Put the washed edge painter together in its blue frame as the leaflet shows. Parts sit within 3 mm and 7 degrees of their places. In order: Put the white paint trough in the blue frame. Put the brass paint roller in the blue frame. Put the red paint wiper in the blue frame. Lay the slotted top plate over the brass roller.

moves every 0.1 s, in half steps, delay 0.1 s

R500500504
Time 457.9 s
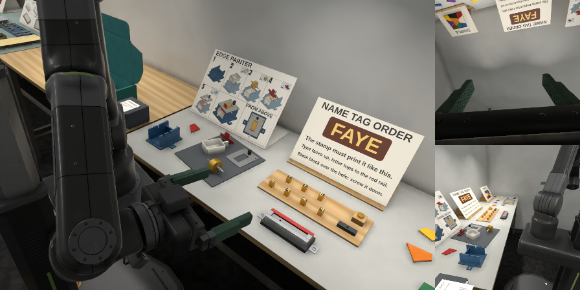C534 R513588355582507557443494582110e452509377

R500502504
R500512502e500514500
R500526502e500530500
R500540502e500542500
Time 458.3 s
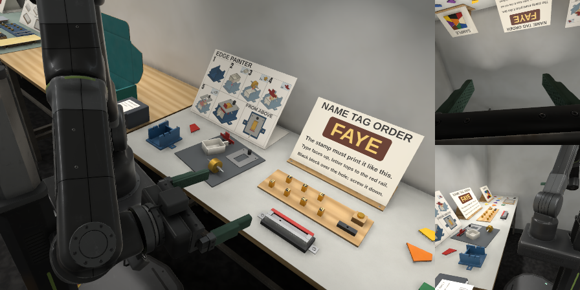C534 R513590355582507557443494582110e452510376

R500548504e502546496
R500552504e504548494
R500550504e502546494
R500544504e502544498
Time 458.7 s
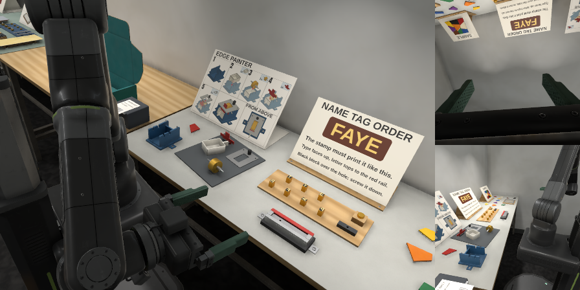C534 R513601355582507557443494582110e453519376

R500540502e500542500
R500540502e500542500
R500540502e500542500
R500540504e500542500
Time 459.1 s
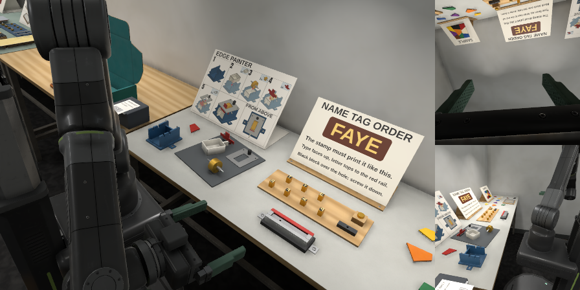C534 R513610355582507557443494582110e453528375

R500540504e500542500
R500540504e500542500
R500540502e500542500
R500534502e498540504
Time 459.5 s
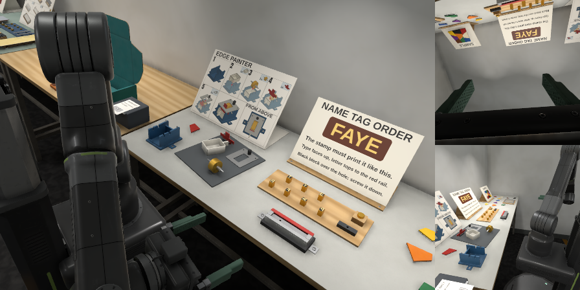C534 R513618355582507557443494582110e453537375

R500524502e497532510
hold
hold
hold
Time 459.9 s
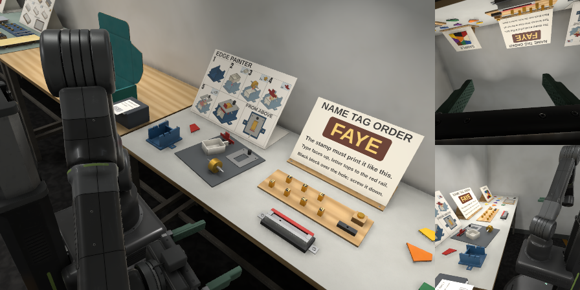C534 R513623355582507557443494582110e452544377

hold
hold
R501502520492494499462
R503504538484488495500
R504506558475480492500
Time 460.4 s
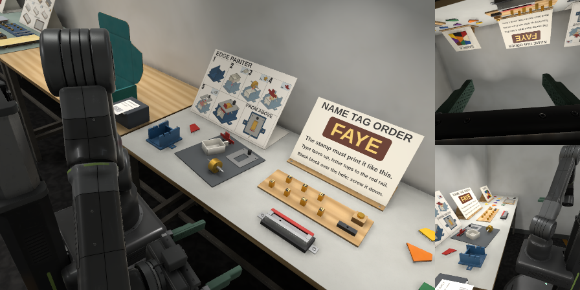C534 R513623355581507558443494582110e452543377

R503508574467472488500
R502510588457464483500
R503510594450456478500
R501512594450452474500
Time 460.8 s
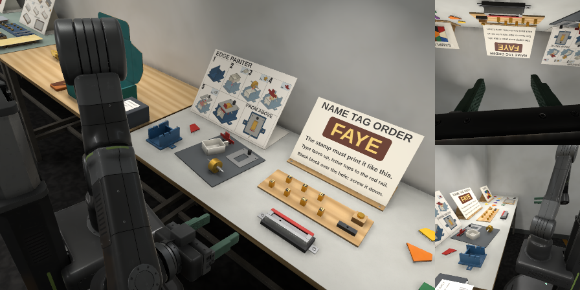C534 R514625371569517570428519566072e455540385

R501512590452450471500
R498510584456448469500
R500510580459446467500
R500510576461444465500
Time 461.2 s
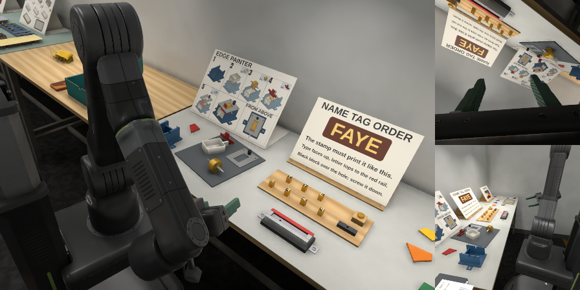C534 R514627390546532583419553525072e458537396

R497510572463444463500
R497508570467444462500
R499508568471442462500
R499508566475440462500
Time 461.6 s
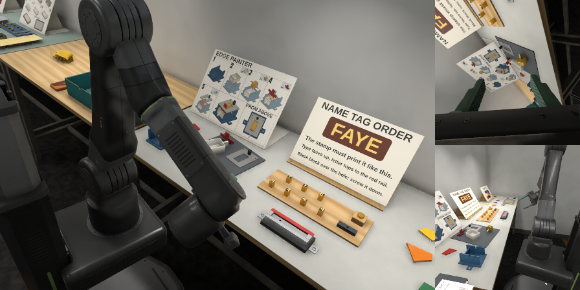C534 R514629403524545586432571482072e459535405

R499508564477440460500
R499508562479440459500
R496508560481438461500
R498508560485438461500
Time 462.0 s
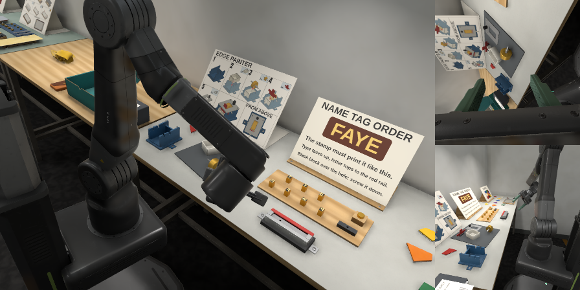C534 R514631419499559581478579442072e459534413

R500508558487436461500
R500508558489436463500
R500506558491434463500
R500506556493434464500
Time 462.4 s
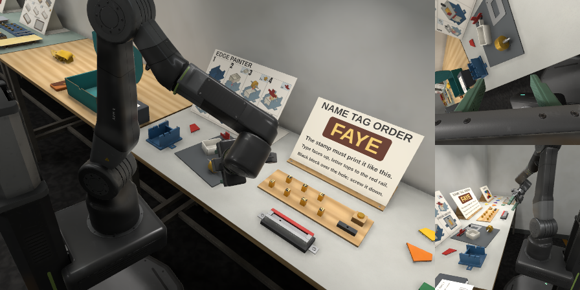C534 R514633431481570569529571436072e459533420

R502506556495434464500
R502508556498434466500
R502508556500432466500
R504506556500432468500
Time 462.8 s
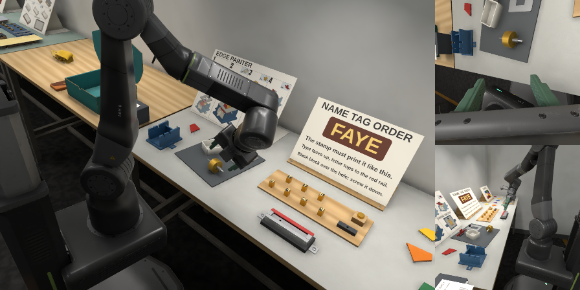C534 R515635443470579553573555460072e459533425

R504506556502432470500
R504506558502430472500
R504506558502430472500
R506506558504430474500
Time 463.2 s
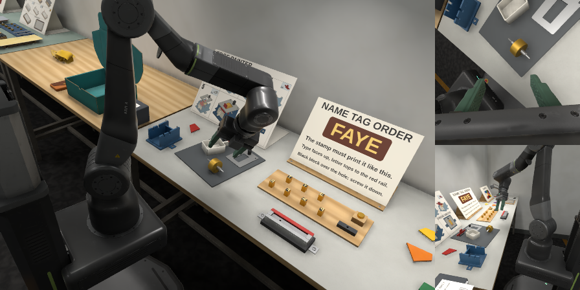C534 R516636455465586537593536505072e459533430

R506506560506430475500
R507508562506430475500
R507508562504430478500
R509508564504428478500
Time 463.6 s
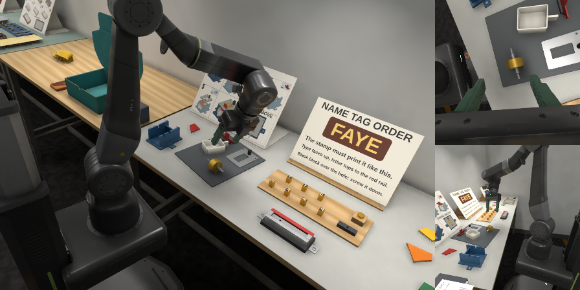C534 R517638466466591523586520547072e461534436

R509510566507428479500
R509510570507428481500
R509514572505428482500
R510518576505426482500
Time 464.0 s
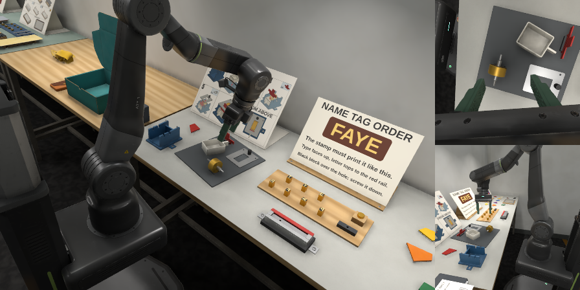C534 R520640482473596508545506589072e463536444

R510524577505426484500
R510530581505428484500
R510538579505432486500
R509546566505444488500
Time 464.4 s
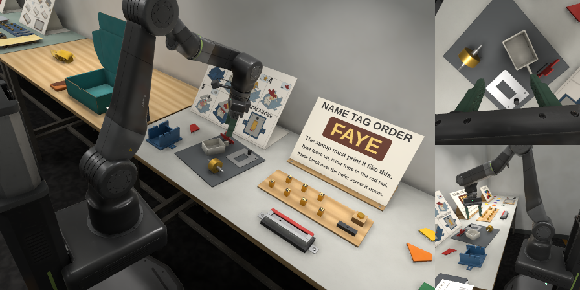C534 R522645498484599498493501600072e466539455

R505550546503458492500
R502542526502476494500
R501532510
R500516500
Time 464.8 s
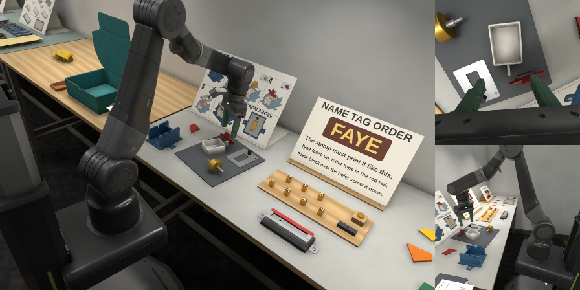C534 R524655510491600496461501592072e470544465

hold
R498498498
hold
hold
hold
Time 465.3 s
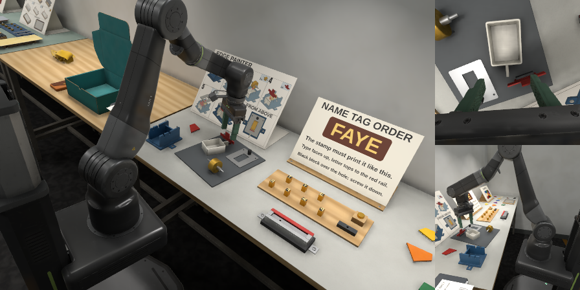C534 R524658510492600496461500592072e470545466

hold
R498498496
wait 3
R496514498500500500460
R494528496
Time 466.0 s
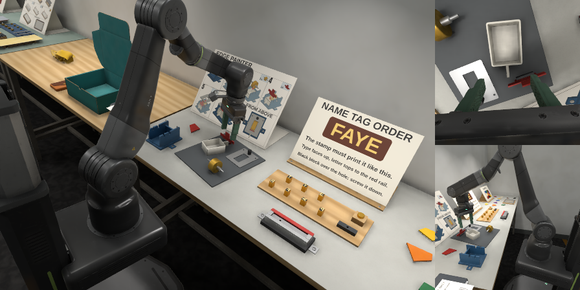C534 R524657510492600496461500592072e470544465

R494538496
R494540496502500500500
R494534498
R496526498
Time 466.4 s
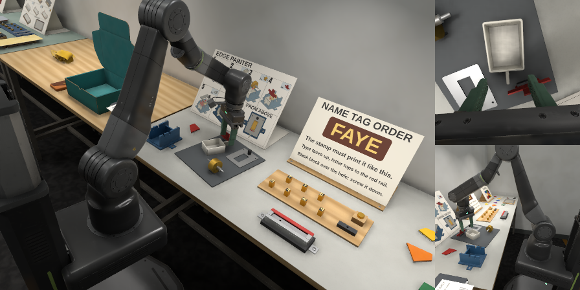C534 R523665509491600496461500592053e472546468

R498518498
R500516498
hold
R500502498
